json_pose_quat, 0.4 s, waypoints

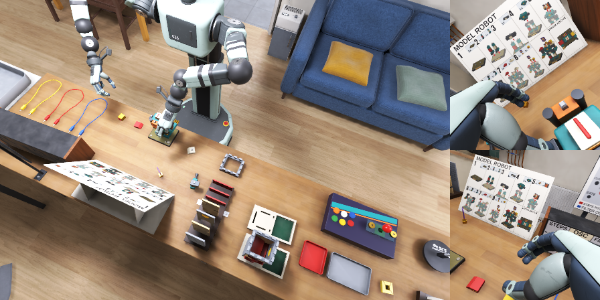R 451 -218 203, -1 58 -82, 100 0 -1, 36, tips 13 15 105, 19 64 105, 5 63 106, -8 34 55. L 505 81 167, 1 -24 -97, -100 -9 1, 64, tips 13 -1 105, 20 -78 106, 6 -78 105, -8 -34 55. Base. Camera 964 521 1154, -43 -13 -89, -40 91 6
{"right": {"position": [0.451, -0.218, 0.203], "rotation": [0.218, -0.675, -0.673, -0.210], "gripper": 0.036, "thumb": [0.013, 0.015, 0.105], "index": [0.019, 0.064, 0.105], "middle": [0.005, 0.063, 0.106], "ring": [-0.008, 0.034, 0.055]}, "left": {"position": [0.505, 0.081, 0.167], "rotation": [0.085, 0.732, -0.671, 0.087], "gripper": 0.064, "thumb": [0.013, -0.001, 0.105], "index": [0.020, -0.078, 0.106], "middle": [0.006, -0.078, 0.105], "ring": [-0.008, -0.034, 0.055]}, "base": [0.000, 0.000, 0.000]}

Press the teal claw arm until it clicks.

{"right": {"position": [0.450, -0.218, 0.203], "thumb": [0.012, 0.015, 0.105]}, "left": {"position": [0.504, 0.081, 0.162], "rotation": [0.084, 0.732, -0.670, 0.089], "index": [0.020, -0.077, 0.105]}}
